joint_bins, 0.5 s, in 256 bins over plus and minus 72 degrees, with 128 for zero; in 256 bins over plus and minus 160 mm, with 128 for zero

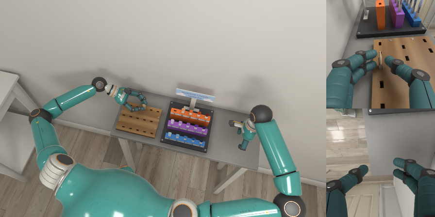R joints 110 95 -73 104 108 -97 29, 454 -371 180, 1 0 -100, 99 11 1, 44, tips 0 -31 145, 12 30 146, -12 31 147. L joints 58 63 -35 98 -60 54 -157, 519 111 51, 10 -87 -48, -99 -5 -11, 13, tips 0 16 145, 12 -14 146, -12 -15 147. Torso joints 426. Base. Camera -31 -174 1198, 44 14 -89, 34 -94 2

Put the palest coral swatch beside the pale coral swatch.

128 128 128 128 128 128 128 90 128 128 128 128 128 128 128 128 128 128 128 128 128 128 128 127 0 128 120 128 128 134 128 128 135 128 128 128 128 128
